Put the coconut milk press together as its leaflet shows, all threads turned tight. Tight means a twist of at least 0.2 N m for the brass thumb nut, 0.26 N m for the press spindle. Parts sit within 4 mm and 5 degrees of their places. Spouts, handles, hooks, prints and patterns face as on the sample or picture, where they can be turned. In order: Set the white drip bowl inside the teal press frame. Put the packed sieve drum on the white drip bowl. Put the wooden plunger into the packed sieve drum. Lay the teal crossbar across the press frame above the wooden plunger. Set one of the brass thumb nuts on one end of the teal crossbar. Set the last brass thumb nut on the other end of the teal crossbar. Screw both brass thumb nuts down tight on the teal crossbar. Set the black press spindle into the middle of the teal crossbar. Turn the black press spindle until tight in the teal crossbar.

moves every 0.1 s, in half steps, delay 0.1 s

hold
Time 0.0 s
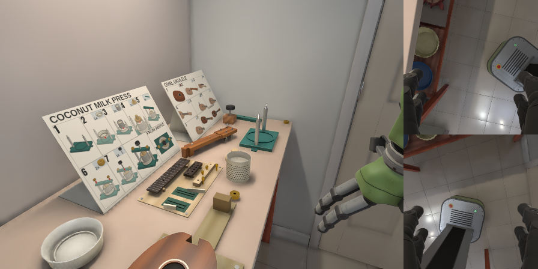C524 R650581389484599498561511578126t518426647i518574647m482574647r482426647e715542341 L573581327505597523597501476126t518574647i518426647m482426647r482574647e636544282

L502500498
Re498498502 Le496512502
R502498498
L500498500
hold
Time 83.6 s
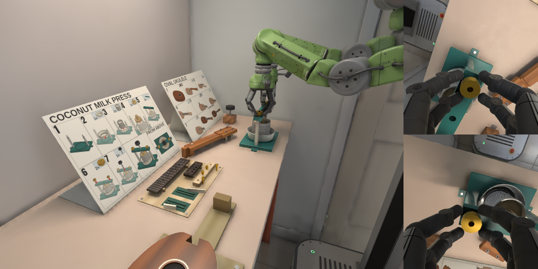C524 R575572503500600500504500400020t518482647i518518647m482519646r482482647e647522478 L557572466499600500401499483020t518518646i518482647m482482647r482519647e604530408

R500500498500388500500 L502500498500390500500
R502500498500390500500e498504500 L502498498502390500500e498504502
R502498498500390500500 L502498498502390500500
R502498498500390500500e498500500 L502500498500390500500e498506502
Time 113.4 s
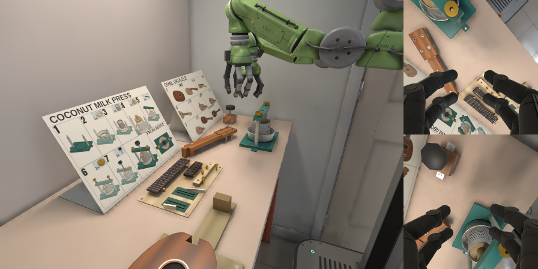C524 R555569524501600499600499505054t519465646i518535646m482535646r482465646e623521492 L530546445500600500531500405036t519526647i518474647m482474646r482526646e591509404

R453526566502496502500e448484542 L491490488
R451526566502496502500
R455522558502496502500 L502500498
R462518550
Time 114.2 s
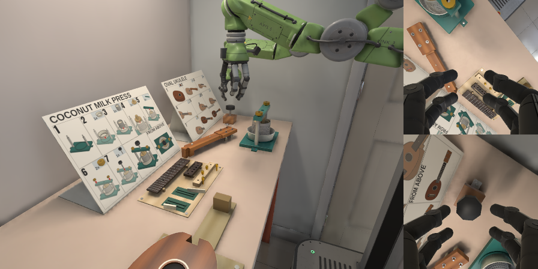C524 R540577544500600500600500509054t519465646i518535646m482535646r482465646e607512505 L528545443500600500531500405036t519526647i518474647m482474646r482526646e591506404

R502498498
hold
hold
R500512498
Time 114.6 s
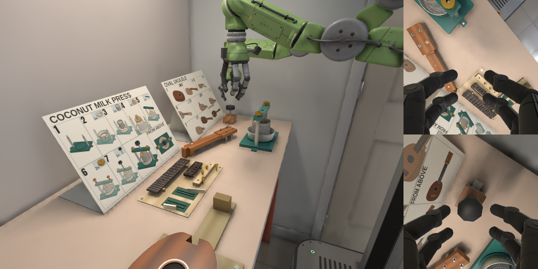C524 R539577544499600500600501509054t519465646i518535646m482535646r482465646e607512505 L528545443500600500531500405036t519526647i518474647m482474646r482526646e590506404

R500528498500498500500
R500544496
R500550498
R502542498500500500500
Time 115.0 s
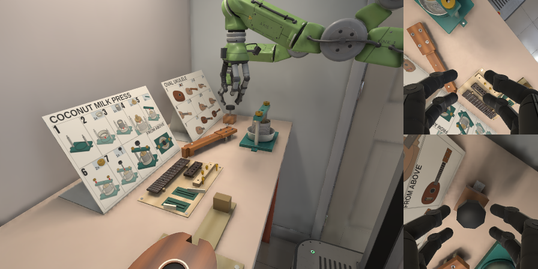C524 R539587544500600500600500510054t519465646i518535646m482535646r482465646e606513506 L528545443500600500531500405036t519526647i518474647m482474646r482526646e590506404

R502522498
hold
R504500496
hold
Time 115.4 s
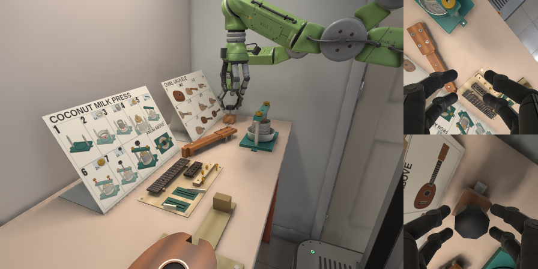C524 R539590544500600500600500510054t519465646i518535646m482535646r482465646e606514506 L528545443500600500531500405036t519526647i518474647m482474646r482526646e591506404

Rt500501500i500499500m500499500r500501500
Rt500506500i500494500m500494500r500506500
Rt500512500i500488500m500488500r500512500
Rt500512500i500488500m500488500r500512500
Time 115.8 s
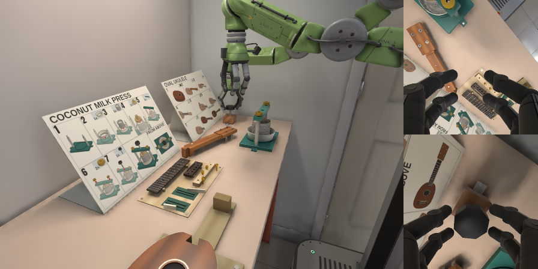C524 R539590544500600500600500510043t519471646i518530646m482530647r482470647e606514506 L528545443500600500531500405036t519526647i518474647m482474646r482526646e590506404

Rt500512500i500488500m500488500r500512500
Rt500499500m500501500r500512500
Rt500505498i500492498m500491497r500507498
Rt500514495i500481493m500479492r500517493
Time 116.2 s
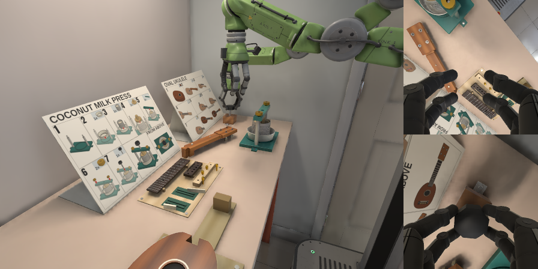C524 R539590544500600500600500510033t519475647i518524647m482526647r482478648e606514506 L528545443500600500531500405036t519526647i518474647m482474646r482526646e590506404

Rt500521492i500471487m500469487r500526487
R502492498t500521492i500471487r500528487
R502482498
R502466498
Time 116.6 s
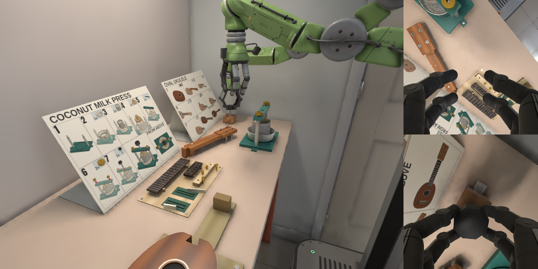C524 R539589544500600500600500510028t519478646i518522646m482523646r482479646e606514506 L528545443500600500531500405036t519526647i518474647m482474646r482526646e590506404

R504452498
R504444498
R502440498
R502448496
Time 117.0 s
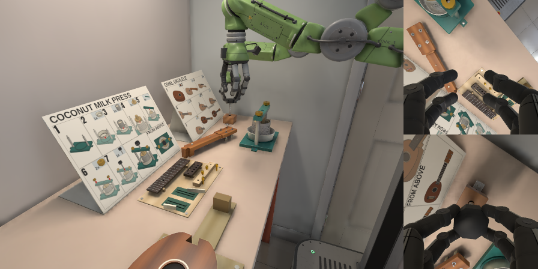C524 R539578544500600500600500510028t520478646i518522646m482523646r482479646e607512505 L528545443500600500531500405036t519526647i518474647m482474646r482526646e591506404

R502458498
R502474498
hold
hold
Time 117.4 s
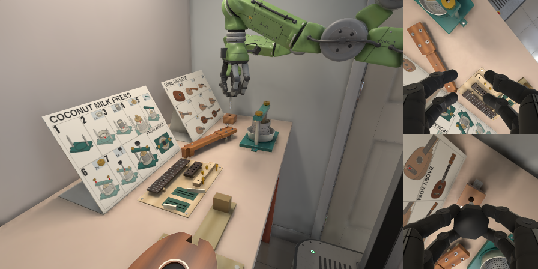C524 R539572544500600500600500510028t520478646i518522646m482523646r482479646e607510505 L528545443500600500531500405036t519526647i518474647m482474646r482526646e590506404

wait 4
R504494496
hold
hold
hold
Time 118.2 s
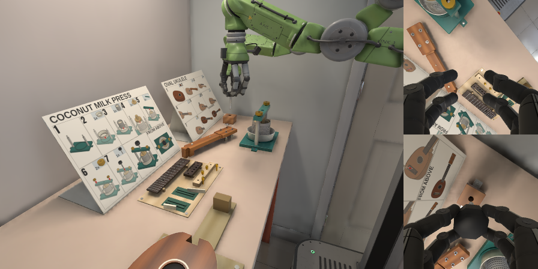C524 R539572544500600500600500510028t520478646i518522646m482523646r482479646e607510505 L528545443500600500531500405036t519526647i518474647m482474646r482526646e591506404

R507490488500492500500t499518492i501471487m501473489r501527487
R511480476500482500500
R520468459500470500500
R529458441500458500500
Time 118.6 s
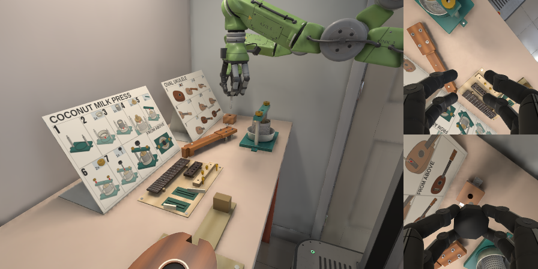C524 R540570541500600500598500519028t519478646i518522646m482523646r482479646e610511502 L528545443500600500531500405036t519526647i518474647m482474646r482526646e591506404

R536452426500446500500
R540450416500438498500
R542454410500436498500
R542460408500436498500
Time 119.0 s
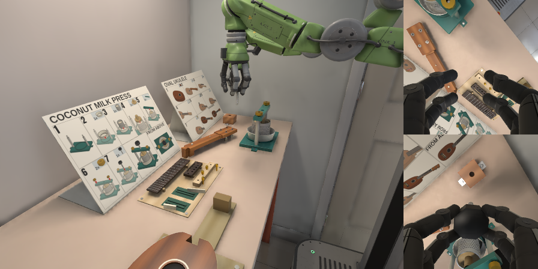C524 R548560525499600501582500557028t519478646i518522646m482523646r482479646e619512491 L528545443500600500531500405036t519526647i518474647m482474646r482526646e590506404

R542466408500436498500t499518493i501472487m501472489r501527488
R544470406498436498500i501471487m501473489r501527488
R547476404498436498500i501471487m501473489r501527488
R545480404498436498500i501472487m501473489r501527488e544502462
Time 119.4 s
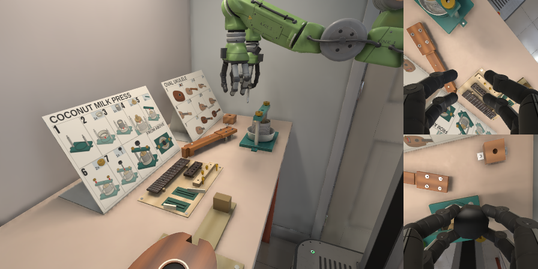C524 R557553505499600501547500588028t519478646i518522646m482523646r482479646e631510481 L528545443500600500531500405036t519526647i518474647m482474646r482526646e590506404

R540484412500442498500i501472487m501473489r501527488
R536488424500450498500i501471487m501473489r501527488
R527492445498464498500i501471487m501473489r501527488
R518498465498476498500i501471487m501473489r501527488
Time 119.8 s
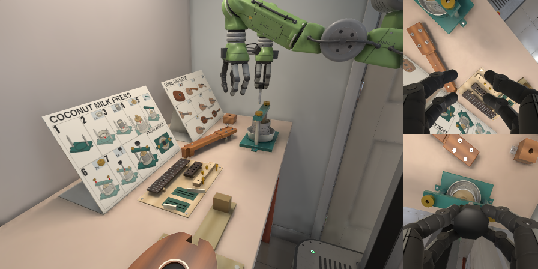C524 R565550487499600501508499600028t519478646i518522646m482523646r482479646e638512475 L528545443500600500531500405036t519526647i518474647m482474646r482526646e590506404

R509500484i501471487m501473489r501527488
R504500496i501471487m502473489r502527488
Ri502471487m502473489r502527488
Ri502471487m502473489r502527488
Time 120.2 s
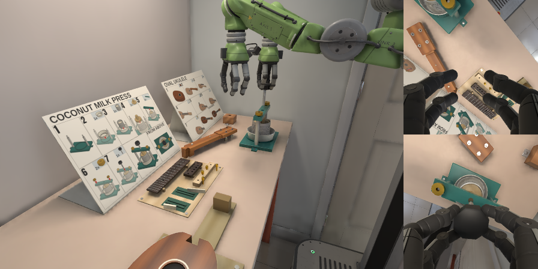C524 R566550484500600500501500600028t519478646i518522646m482523646r482479646e639513475 L528545443500600500531500405036t519526647i518474647m482474646r482526646e590506404

Ri502471487m502473490r502527488
R502502498i502471487m502473490r502527488
R502506498i502471487m502473490r502527488
R502508500i502471487m502473489r502527488
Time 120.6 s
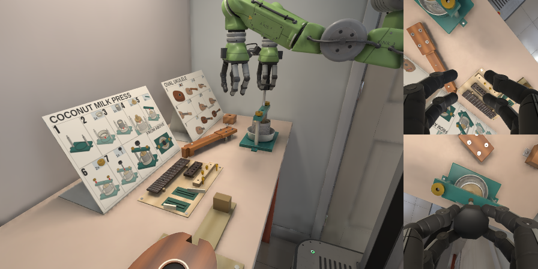C524 R566551484500600500501500600028t519478646i518522646m482523646r482479646e639513475 L528545443500600500531500405036t519526647i518474647m482474646r482526646e590506404

R502510500i502471487m502472489r502527488
R502510500i502471487m502473489r502527488
R502508500i502471487m502473489r502527488
R502508498i502471487m502473489r502527488
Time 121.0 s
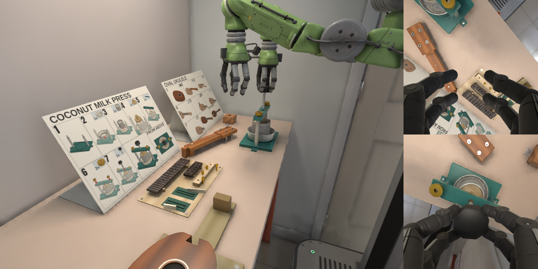C524 R566553484500600500501500600028t519478646i518522646m482523646r482479646e639515475 L528545443500600500531500405036t519526647i518474647m482474646r482526646e590506404

R502510498t498518494i502471487m502473489r502527488
R502510498i502471487m502473489r502527488
R502508500i502471486m502473489r502527488
R502508500t499518493i502471486m502473489r502527488
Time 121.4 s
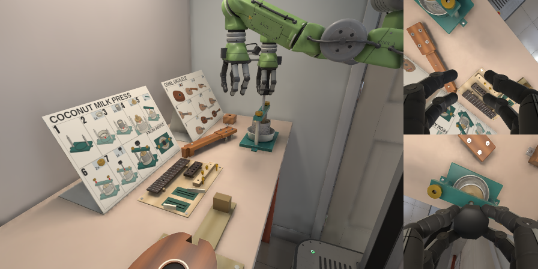C524 R566556484500600500501500600028t519478646i518522646m482523646r482479646e639517475 L528545443500600500531500405036t519526647i518474647m482474646r482526646e590506404

R502508498i502471486m502473489r502527488
R502498498i502471487m502473489r502527488
Ri502471487m502473489r502527488
Ri502471487m502473489r502527488
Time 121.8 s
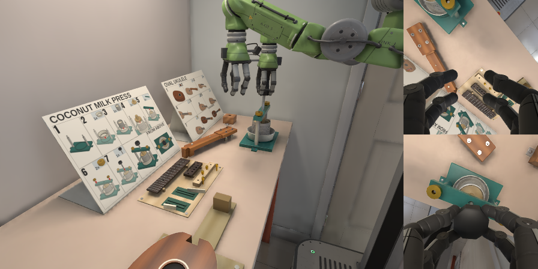C524 R566556484500600500501500600028t519478646i518522646m482523646r482479646e639517475 L528545443500600500531500405036t519526647i518474647m482474646r482526646e590506404

Ri502471487m502473489r502527488
Ri502471487m502473489r502527488
Ri502471487m502473489r502527488
R502498498500516500500i502471487m502473489r502527488
R502496498500552500500i502471487m502473489r502527488
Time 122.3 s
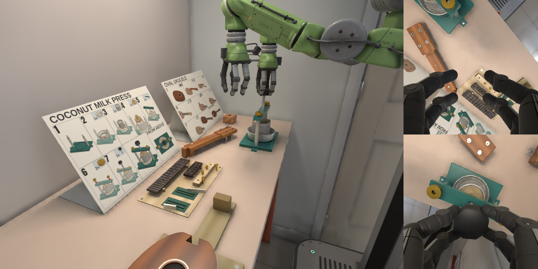C524 R566556484500600500506500600028t519478646i518522646m482523646r482479646e639517475 L528545443500600500531500405036t519526647i518474647m482474646r482526646e590506404

R502496498500584500500i502471487m502473489r502527488
R502496498500602500500i502471487m502473490r502527488
R502496498500608500500i502471486m502473489r502527488e494506502
R502496498500610500500i502471486m502473489r502527488e496498502
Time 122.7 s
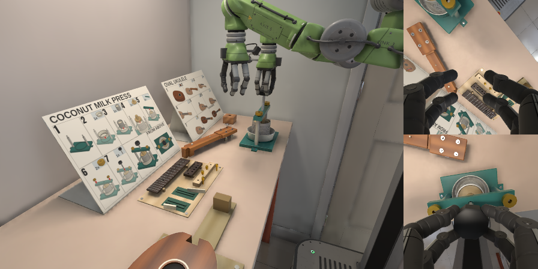C524 R566556484500600500570500572028t519478646i518522646m482523646r482479646e638520475 L528545443500600500531500405036t519526647i518474647m482474646r482526646e590506404

R502496498500610500500i502471487m502473489r502527488e496498500
R502496498500610500500i502471487m502473489r502527488e498498500
R502496498500612500500i502471486m502473489r502527487e496498500
R502496498500612500500i502471486m502473489r502527487e496498500
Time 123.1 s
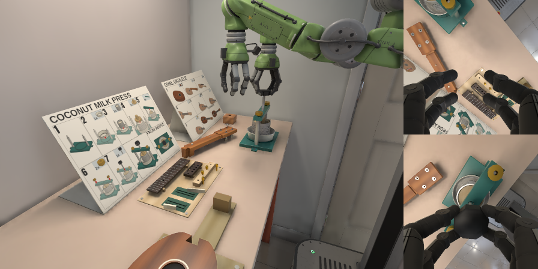C524 R566556484500600500600500496028t519478646i518522646m482523646r482479646e638520475 L528545443500600500531500405036t519526647i518474647m482474646r482526646e590506404

R502496498500610500500i502471486m502473489r502527488e496498500
R502496498500610500500i502471486m502473489r502527488e496498500
R502496498500612500500i502471486m502473489r502527487e496498500
R502496498500612500500i502471486m502473489r502527487e498496500
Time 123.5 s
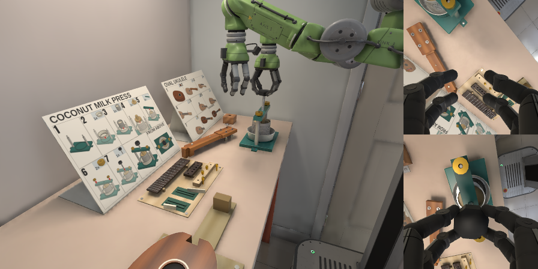C524 R566556484500600500564500423028t519478646i518522646m482523646r482479646e638520475 L528545443500600500531500405036t519526647i518474647m482474646r482526646e590506404

R502496498500610500500i502471487m502473490r502527488
R502496498500610500500i502471487m502473490r502527488e494502500
R502496498500612500500i502471487m502473490r502527488e496496500
R502496498500612500500i502471486m502473489r502527487e498496500
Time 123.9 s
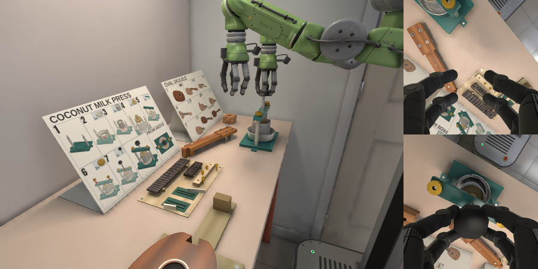C524 R566557484500600500486500401028t519478646i518522646m482523646r482479646e638521475 L528545443500600500531500405036t519526647i518474647m482474646r482526646e590506404

R502496498500610502500i502471486m502473489r502527487e498498500
R502496498500610502500i502471486m502473489r502527487e498498500
R502496498500612500500i502471486m502473489r502527487e496498500
R502496498500612500500i502471486m502473489r502527487e494498500
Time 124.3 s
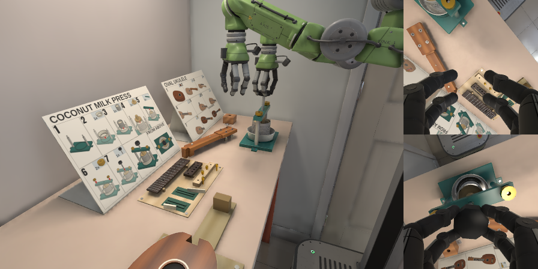C524 R566557484500600500417500444028t519478646i518522646m482523646r482479646e638521475 L528545443500600500531500405036t519526647i518474647m482474646r482526646e590506404

R502496498500612500500i502471486m502473489r502527487e496498500
R502496498500610500500i502471486m502473489r502527487e496498500
R502496498500610502500i502471486m502473489r502527487e498498500
R502496498500612502500i502471486m502473489r502527487e498500500
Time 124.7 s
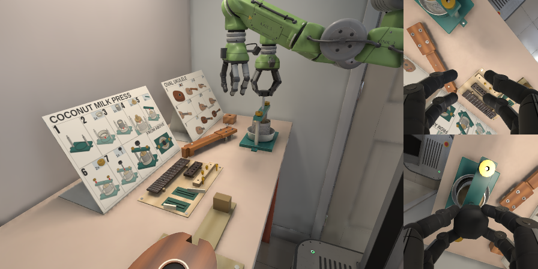C524 R566557484500600500403500524028t519478646i518522646m482523646r482479646e638521475 L528545443500600500531500405036t519526647i518474647m482474646r482526646e590506404

R502496498500608500500t499510497i501483494m501485495r501516494
R502496498500598500500t500501500i500498500m500498500r500502500
R502496498500576500500t500499500i500501500m500501500r500499500
R502498498500538500500t500499500i500501500m500501500r500499500
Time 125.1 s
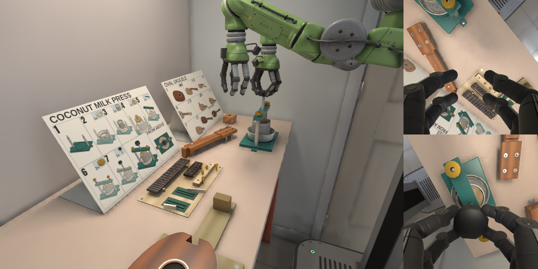C524 R566557484500600500442500581031t519476647i518523647m482525647r482477647e638522475 L528545443500600500531500405036t519526647i518474647m482474646r482526646e590506404

R502498498t500499499i500502499m500501499r500499499
Rt500498500m500502500r500498500
Rt500492500i500508500m500507500r500492500
Ri500509500m500508500r500490500
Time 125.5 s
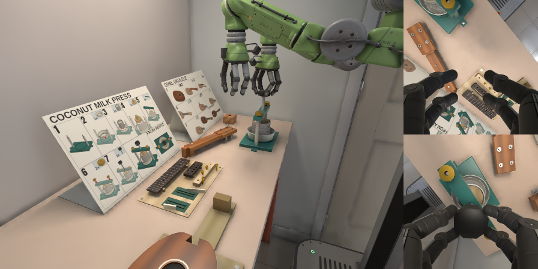C524 R566557484500600500445500584038t519472646i518527646m482528646r482474646e637522475 L528545443500600500531500405036t519526647i518474647m482474646r482526646e590506404

Ri500506500r500493500
Ri500502500m500502500r500498500
R504500498500484500500
R504498498500450500500m500499500
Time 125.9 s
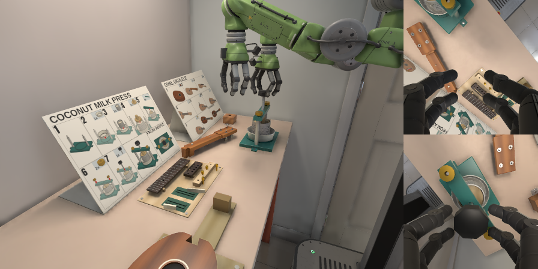C524 R566557484500600500442500581049t519467646i518532646m482533646r482467646e638522475 L528545443500600500531500405036t519526647i518474647m482474646r482526646e590506404

R502498500500420500500
R502498500500402500500
R502500500500392500500
R502500500500390500500
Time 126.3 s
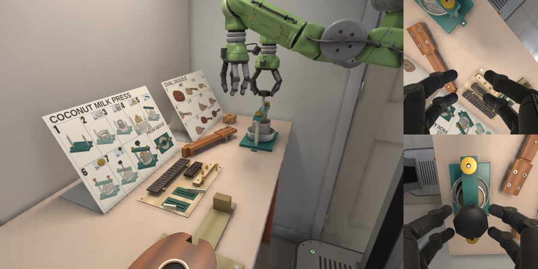C524 R566557484500600500403500524049t519467646i518532646m482533646r482467646e639519475 L528545443500600500531500405036t519526647i518474647m482474646r482526646e590506404

R502500498500390500500e500492500
R502498498500390502500e500500500
R502498500500390502500e498502500
R502498500500390500500e496500500
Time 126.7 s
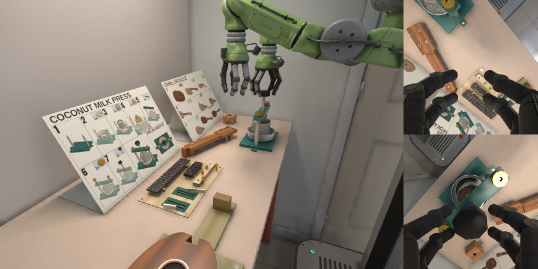C524 R566557484499600500417499445049t519467646i518532646m482533646r482468646e639518475 L528545443500600500531500405036t519526647i518474647m482474646r482526646e590506404

R502498500500390500500e496500500
R502498498500390500500
R504498498500390500500e500496500
R504500498502388500500e498504500
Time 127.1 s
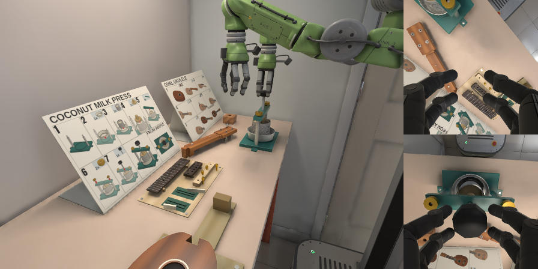C524 R566557484500600499485499401049t519467646i518532646m482533646r482468646e639517475 L528545443500600500531500405036t519526647i518474647m482474646r482526646e590506404

R502500500502388500500e498502500
R502498500500390500500e498498502
R502498500500390500500e498500502
R502500500500390500500e498502500
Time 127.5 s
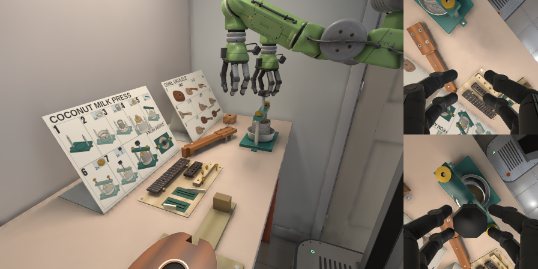C524 R566557484500600500564500423049t519467646i518532646m482533646r482468646e639517475 L528545443500600500531500405036t519526647i518474647m482474646r482526646e590506404

R502498498500390500500e498500500
R502498498500390500500e500502500
R502498500500388500500e500502500
R502498500500388500500e500500500
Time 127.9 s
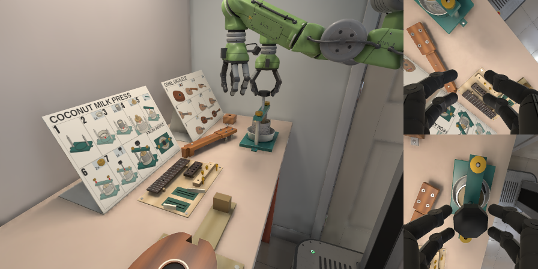C524 R566557484500600500600500495049t519467646i518532646m482533646r482468646e639517475 L528545443500600500531500405036t519526647i518474647m482474646r482526646e590506404

R502498498500390502500e500500500
R502500498500390500500e502500500
R504500500500390500500t499505500i500496500m500495500r500505500e498502502
R502498500500390500500t499510500i500490500m500490500r500510500e500500502
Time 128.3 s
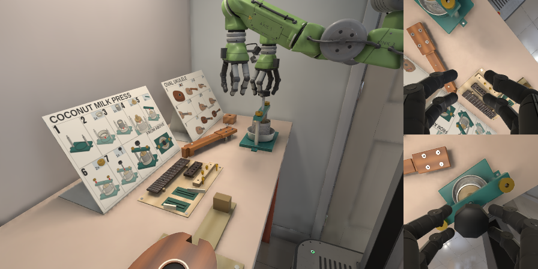C524 R566557484500600500570500571047t519468646i518532646m482532646r482468646e639517475 L528545443500600500531500405036t519526647i518474647m482474646r482526646e590506404

R502498500500394500500t500512500i500489500m500488500r500512500e500498500
R502498500500404500500t500512500i500489500m500488500r500512500
R502500498500446500500t500503500i500499500m500499500r500501500e500500500
R502500498500516500500t500506497i500490496m500489496r500511496
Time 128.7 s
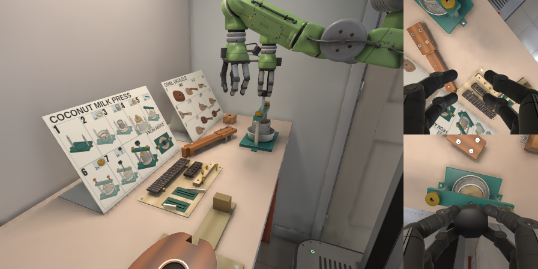C524 R566556484500600500514500599031t519478647i518525647m482524647r482476647e639516475 L528545443500600500531500405036t519526647i518474647m482474646r482526646e590506404

R502502500500574500500t500514494i500478491m500478491r500521491
R502502500500602500500t500520491i500470487m500469486r500528487
R502500500500610500500m500471487r500527488
R502498498500610500500i500473489m500472488e498506502
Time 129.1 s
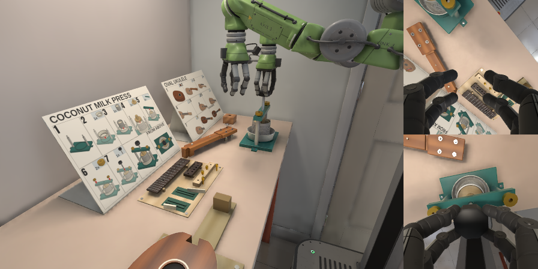C524 R566557484500600500573500569028t519479646i518523646m482522646r482478646e638520475 L528545443500600500531500405036t519526647i518474647m482474646r482526646e590507404

R502498498500610500500t499518493
R502498498500610500500e496502500
R504498498500612500500e498498500
R504498498500612500500e498498500
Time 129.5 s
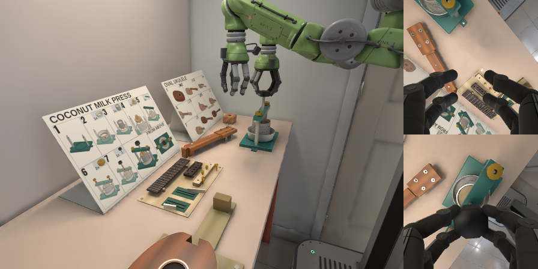C524 R566557484500600500600500492028t519479646i518523646m482522646r482478646e638521475 L528545443500600500531500405036t519526647i518474647m482474646r482526646e590506404

R502498498500610500500e498500500
R502498498500610500500e496498500
R504498498500612500500e496498500
R502498498500612500500e498498500
